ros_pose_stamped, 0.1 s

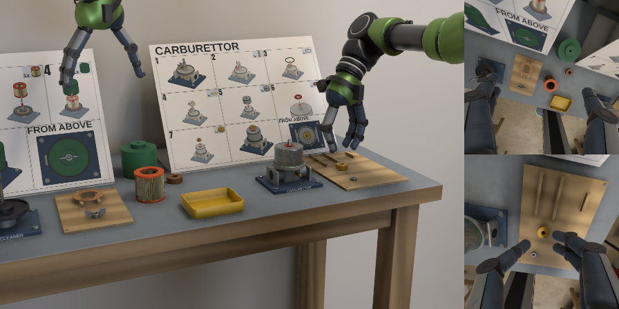R 525 -228 68, 0 1 -100, 4 -100 -1, 34, tips 0 -26 146, 12 25 147, -12 25 147. L 716 220 239, 4 0 -100, 0 -100 0, 126, tips 0 75 145, 12 -74 147, -12 -74 147. Base. Camera -308 627 423, 79 -54 -31, -57 -82 -1
right_pose: {position: {x: 0.5252, y: -0.2284, z: 0.0678}, orientation: {x: -1.000, y: -0.021, z: 0.001, w: 0.005}}
right_gripper: {position: 0.0340}
right_thumb: {thumb_x: 0.0000, thumb_y: -0.0260, thumb_z: 0.1457}
right_index: {index_x: 0.0115, index_y: 0.0250, index_z: 0.1470}
right_middle: {middle_x: -0.0115, middle_y: 0.0251, middle_z: 0.1470}
left_pose: {position: {x: 0.7157, y: 0.2202, z: 0.2388}, orientation: {x: 1.000, y: 0.000, z: 0.020, w: 0.000}}
left_gripper: {position: 0.1261}
left_thumb: {thumb_x: 0.0000, thumb_y: 0.0752, thumb_z: 0.1454}
left_index: {index_x: 0.0115, index_y: -0.0741, index_z: 0.1465}
left_middle: {middle_x: -0.0115, middle_y: -0.0741, middle_z: 0.1465}
base: {forward: 0.0000, left: 0.0000, turn_left: 0.000}

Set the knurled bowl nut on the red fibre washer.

right_pose: {position: {x: 0.5252, y: -0.2303, z: 0.0627}, orientation: {x: -1.000, y: -0.021, z: 0.000, w: 0.003}}
right_gripper: {position: 0.0341}
right_thumb: {thumb_x: 0.0000, thumb_y: -0.0261, thumb_z: 0.1456}
right_index: {index_x: 0.0115, index_y: 0.0251, index_z: 0.1469}
right_middle: {middle_x: -0.0115, middle_y: 0.0252, middle_z: 0.1470}
left_pose: {position: {x: 0.7157, y: 0.2206, z: 0.2387}, orientation: {x: 1.000, y: 0.000, z: 0.019, w: 0.000}}
base: {forward: 0.0000, left: -0.0001, turn_left: 0.000}
